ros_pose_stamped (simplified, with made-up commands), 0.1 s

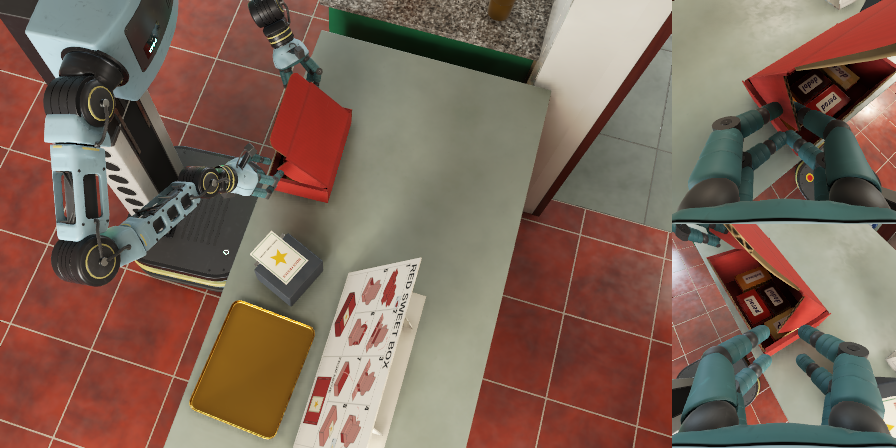R 344 -115 140, 47 53 -71, 81 -57 12, 29, tips 19 -22 131, 19 22 131, -19 22 131, -19 -22 131. L 376 135 111, 56 -48 -68, -65 -76 0, 0, tips 19 8 130, 19 -9 129, -19 -3 128, -19 7 131. Base. Camera 657 -760 1685, -8 34 -94, 97 23 0
right_pose: {position: {x: 0.3438, y: -0.1151, z: 0.1397}, orientation: {x: -0.808, y: -0.447, z: -0.363, w: 0.125}}
right_gripper: {position: 0.0286}
right_thumb: {thumb_x: 0.0188, thumb_y: -0.0223, thumb_z: 0.1312}
right_index: {index_x: 0.0186, index_y: 0.0224, index_z: 0.1314}
right_middle: {middle_x: -0.0186, middle_y: 0.0218, middle_z: 0.1313}
right_ring: {ring_x: -0.0186, ring_y: -0.0224, ring_z: 0.1313}
left_pose: {position: {x: 0.3757, y: 0.1346, z: 0.1109}, orientation: {x: 0.859, y: -0.319, z: 0.375, w: 0.138}}
left_gripper: {position: 0.0003}
left_thumb: {thumb_x: 0.0188, thumb_y: 0.0079, thumb_z: 0.1304}
left_index: {index_x: 0.0186, index_y: -0.0086, index_z: 0.1291}
left_middle: {middle_x: -0.0186, middle_y: -0.0029, middle_z: 0.1278}
left_ring: {ring_x: -0.0186, ring_y: 0.0067, ring_z: 0.1310}
base: {forward: 0.0000, left: 0.0000, turn_left: 0.000}

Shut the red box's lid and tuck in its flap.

right_pose: {position: {x: 0.3341, y: -0.1195, z: 0.1502}, orientation: {x: -0.788, y: -0.487, z: -0.377, w: 0.028}}
right_gripper: {position: 0.0351}
right_thumb: {thumb_x: 0.0188, thumb_y: -0.0263, thumb_z: 0.1312}
right_index: {index_x: 0.0186, index_y: 0.0255, index_z: 0.1314}
right_middle: {middle_x: -0.0186, middle_y: 0.0258, middle_z: 0.1313}
right_ring: {ring_x: -0.0186, ring_y: -0.0264, ring_z: 0.1313}
left_pose: {position: {x: 0.3755, y: 0.1343, z: 0.1088}, orientation: {x: 0.859, y: -0.324, z: 0.371, w: 0.139}}
left_gripper: {position: 0.0000}
left_thumb: {thumb_x: 0.0182, thumb_y: -0.0063, thumb_z: 0.1229}
left_index: {index_x: 0.0206, index_y: 0.0140, index_z: 0.1173}
left_middle: {middle_x: -0.0186, middle_y: 0.0128, middle_z: 0.1182}
left_ring: {ring_x: -0.0186, ring_y: -0.0179, ring_z: 0.1157}
base: {forward: 0.0000, left: 0.0002, turn_left: 0.000}
